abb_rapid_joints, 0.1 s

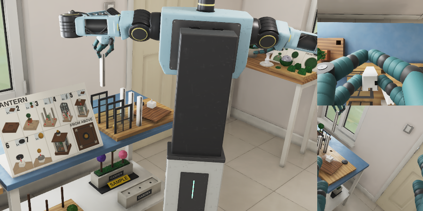R joints 27 79 -36 85 -13 70 147, 490 -313 446, 30 95 -12, 88 -22 43, 112, tips 19 -66 131, 19 66 131, -19 66 131, -19 -66 131. L joints 28 85 -32 116 -123 81 -14, 465 457 347, 33 33 -88, 70 -71 0, 0, tips 19 4 131, 19 -9 131, -19 -16 131, -19 16 131. Torso joints 840. Base. Camera -1341 139 879, 91 1 -41, 3 -100 5
T_ROB_R: MoveAbsJ [27.1,79.0,-36.0,85.0,-13.4,70.1,147.1], vmax, fine, tool0;
T_ROB_R: g_MoveTo 111.7;
T_ROB_R: Set_thumb [18.6,-65.8,131.2];
T_ROB_R: Set_index [18.6,65.7,131.2];
T_ROB_R: Set_middle [-18.6,65.7,131.2];
T_ROB_R: Set_ring [-18.6,-65.7,131.2];
T_ROB_L: MoveAbsJ [28.0,84.7,-32.3,116.5,-123.2,81.2,-13.7], vmax, fine, tool0;
T_ROB_L: g_MoveTo 0.0;
T_ROB_L: Set_thumb [19.0,4.0,130.5];
T_ROB_L: Set_index [18.6,-8.7,130.9];
T_ROB_L: Set_middle [-18.6,-16.1,131.0];
T_ROB_L: Set_ring [-18.6,16.3,131.0];
Set_torso [839.8];
Set_base [0.0,0.0,0.0];

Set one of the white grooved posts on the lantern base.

T_ROB_R: MoveAbsJ [27.3,78.8,-36.0,84.8,-13.6,70.1,147.3], vmax, fine, tool0;
T_ROB_L: MoveAbsJ [25.5,102.9,-37.5,113.8,-111.0,63.6,-19.4], vmax, fine, tool0;
T_ROB_L: Set_thumb [19.1,0.3,128.7];
T_ROB_L: Set_index [18.6,-4.6,129.1];
T_ROB_L: Set_middle [-18.6,-11.0,129.9];
T_ROB_L: Set_ring [-18.6,11.4,129.6];
Set_base [0.0,-0.1,0.0];
